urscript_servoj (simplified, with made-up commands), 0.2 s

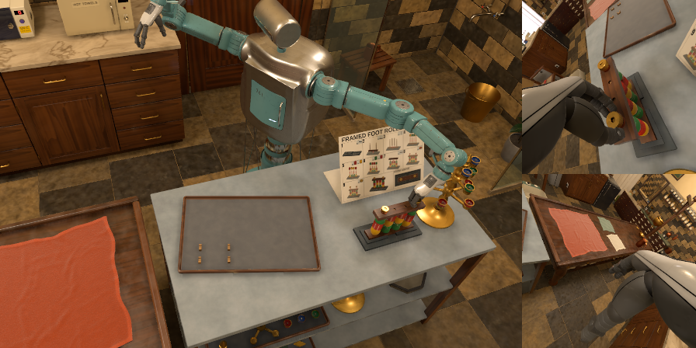R joints 122 58 -54 93 84 -115 31, 445 -363 1315, 0 0 -100, 100 0 0, 96, tips 15 -12 123, 21 106 124, 4 106 125. L joints 100 112 -86 47 114 -87 -79, 141 765 996, -14 4 -99, -96 23 14, 30, tips 15 -24 125, 24 -70 126, 6 -70 126. Torso joints 291. Base. Camera 1384 905 2281, -54 -39 -75, -64 76 7
right: servoj([2.1311, 1.0189, -0.9432, 1.6247, 1.4675, -2.0095, 0.5453])
right: rq_move(0)
right: set_thumb([0.015, -0.012, 0.123])
right: set_index([0.021, 0.106, 0.124])
right: set_middle([0.004, 0.106, 0.125])
left: servoj([1.7417, 1.9594, -1.5039, 0.8177, 1.9865, -1.5264, -1.3751])
left: rq_move(174)
left: set_thumb([0.015, -0.024, 0.125])
left: set_index([0.024, -0.070, 0.126])
left: set_middle([0.006, -0.070, 0.126])
set_torso([0.291])
set_base([0.000, 0.000, 0.0000])

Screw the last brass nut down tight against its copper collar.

right: servoj([2.1306, 1.0181, -0.9439, 1.6235, 1.4665, -2.0087, 0.5446])
left: servoj([1.7027, 2.1204, -1.5219, 1.1186, 1.9231, -1.2506, -0.8250])
